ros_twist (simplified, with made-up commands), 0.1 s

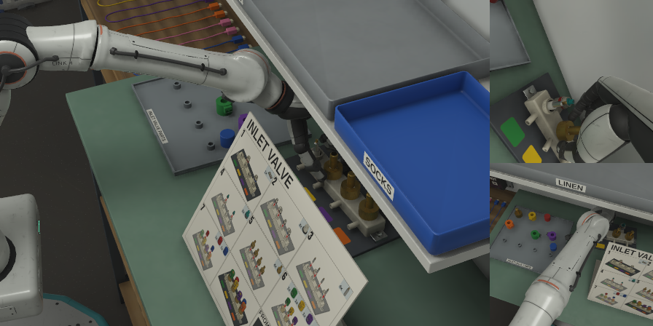R 803 -36 62, 23 -41 -89, 90 45 2, 25, tips 21 34 177, 22 99 178, 9 62 105, -14 57 93, -31 57 83. Base. Camera 407 -1131 1130, 14 72 -68, 98 -22 -3

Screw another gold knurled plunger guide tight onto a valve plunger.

twist: {linear: {x: 0.000, y: 0.000, z: 0.000}, angular: {x: 0.00, y: 0.00, z: 0.00}}
gripper: {position: 0.024}
thumb: {thumb_x: -0.001, thumb_y: 0.019, thumb_z: 0.000}
index: {index_x: -0.004, index_y: -0.022, index_z: 0.007}
middle: {middle_x: 0.000, middle_y: 0.000, middle_z: 0.000}
ring: {ring_x: 0.000, ring_y: 0.000, ring_z: 0.000}
little: {little_x: 0.000, little_y: 0.000, little_z: 0.000}
cmd_vel: {linear: {x: 0.000, y: 0.000}, angular: {z: 0.00}}
